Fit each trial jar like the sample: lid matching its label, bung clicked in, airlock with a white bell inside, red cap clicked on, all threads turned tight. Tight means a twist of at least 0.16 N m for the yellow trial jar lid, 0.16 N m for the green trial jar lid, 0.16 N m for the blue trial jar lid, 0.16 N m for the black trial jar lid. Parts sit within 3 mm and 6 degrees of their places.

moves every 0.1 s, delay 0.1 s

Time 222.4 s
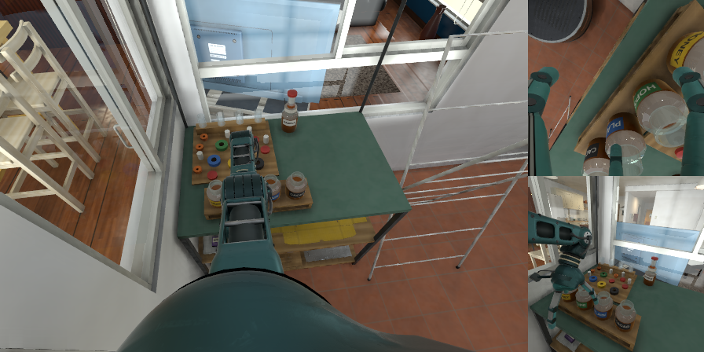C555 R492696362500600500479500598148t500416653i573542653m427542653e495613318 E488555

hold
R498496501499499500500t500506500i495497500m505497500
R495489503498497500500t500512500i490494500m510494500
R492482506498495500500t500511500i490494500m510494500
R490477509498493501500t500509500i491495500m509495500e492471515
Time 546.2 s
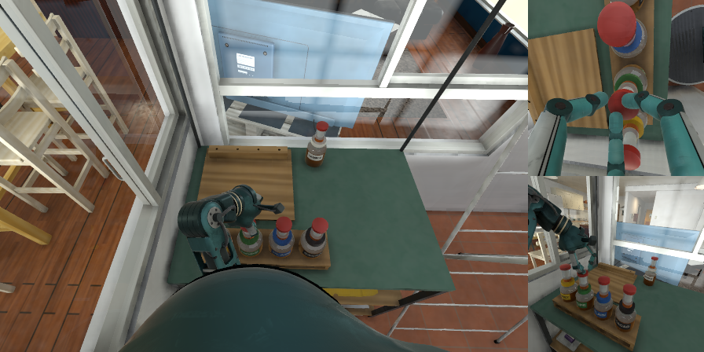C555 R495660329514597519441524423024t500480653i518510653m483510653e498650258 E492555

R500493499m496502502
Ri499499499m501500499
Ri497498498m502499498
hold
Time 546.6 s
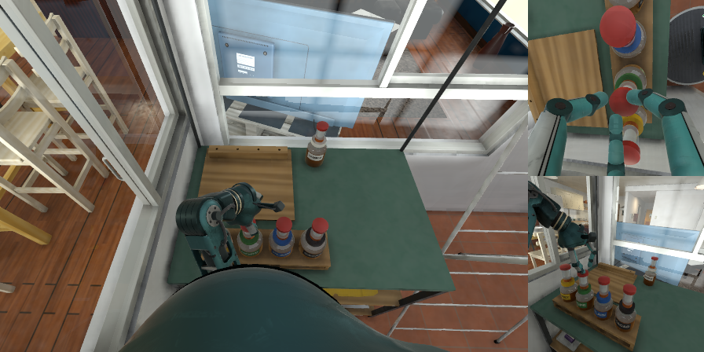C555 R495658329515597519441524423027t500480653i520512654m481511653e498650260 E492555

R500499501t500498500i500500499m500500499
R500496501t500492500i505503500m494503500
R500492500t500487500i510506500m489506500
R499485499501500499500t500484500i514508500m486508500
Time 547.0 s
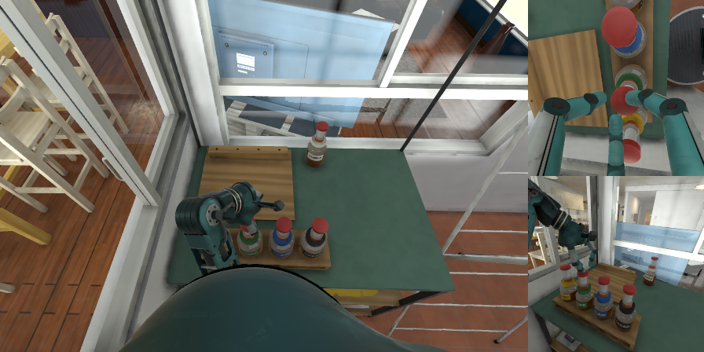C555 R495657329515597519441524423037t500472653i523513653m477513653e497650261 E492555

R498478499502500498500t500483500i516509500m484509500
R495471500504500497500t500486500i513508500m487507500
R492465500505500496500
R488463499505500496500
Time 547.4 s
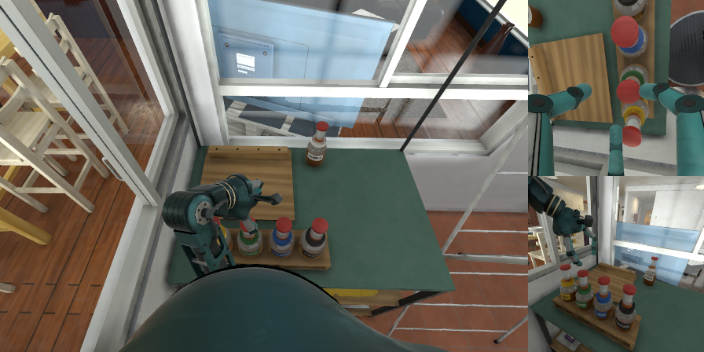C555 R493644329519595525442531425074t500454653i539522653m461522653e491648268 E492555

R486466499504500496500
R488479499503500497500
R490492499
R495498500501500499500
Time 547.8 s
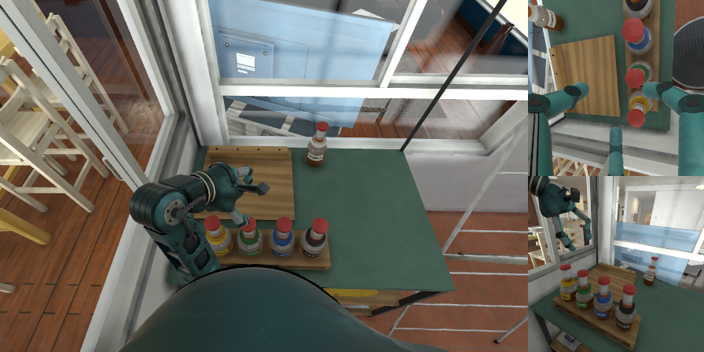C555 R488634328523593529444537426076t500453653i540523653m460523652e484645273 E492555

hold
hold
hold
hold
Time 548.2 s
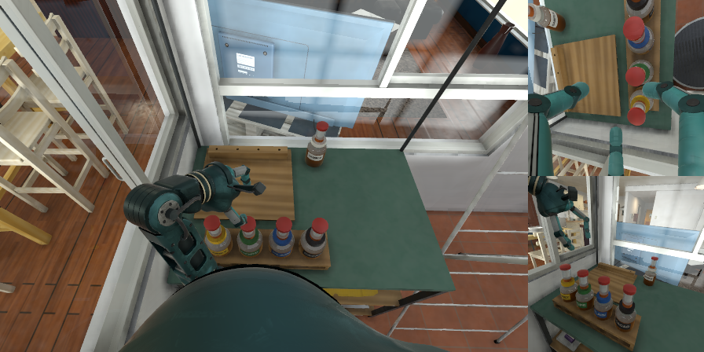C555 R487634328523593530444538427076t500453653i540523653m460523652e484645273 E492555

hold
hold
hold
hold
